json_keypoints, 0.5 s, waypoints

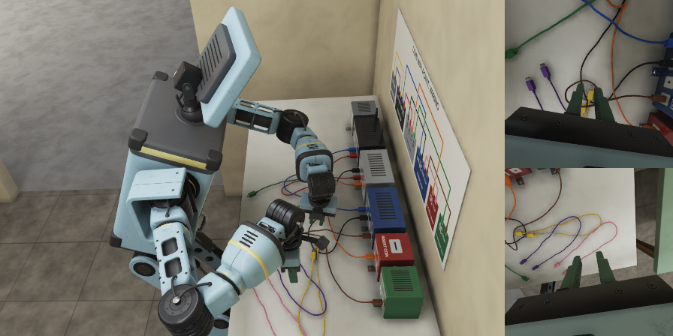R 366 -354 1020, 5 -1 -100, -1 -100 1, 28. L 441 -39 875, -6 21 -98, 98 -16 -9, 21. Base. Camera 392 -1118 2042, -10 75 -65, 99 5 -9
{"right": {"points": [359.2, -352.1, 1139.7, 366.0, -329.7, 1019.6, 365.6, -377.6, 1020.2]}, "left": {"points": [448.1, -63.7, 992.3, 461.0, -42.3, 873.1, 420.9, -35.9, 876.9]}, "base": [0.0, 0.0, 0.000]}

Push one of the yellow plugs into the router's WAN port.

{"right": {"points": [359.0, -352.1, 1140.1, 365.9, -329.6, 1020.0, 365.5, -377.5, 1020.6]}, "left": {"points": [443.5, -68.9, 985.4, 453.1, -47.4, 865.9, 412.6, -45.5, 870.0]}, "base": [0.2, 0.0, 0.000]}
